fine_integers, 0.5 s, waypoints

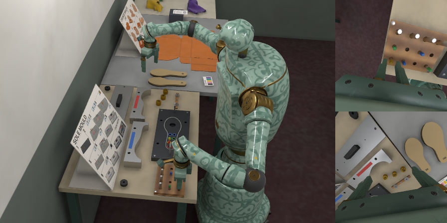R 455 -403 194, 0 0 -100, -63 -77 0, 110. L 401 349 58, 1 0 -100, -21 -98 0, 23. Base. Camera 632 1392 1262, -13 -78 -61, -99 13 4
45467,-40253,19360,29562,-10563,-17,11000,40064,34886,5803,-31218,3326,-82,2320,0,0,0

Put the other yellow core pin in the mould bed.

45499,-40247,19421,29576,-10672,-23,11000,40026,34874,4508,-31257,3172,-55,2320,18,-14,-5
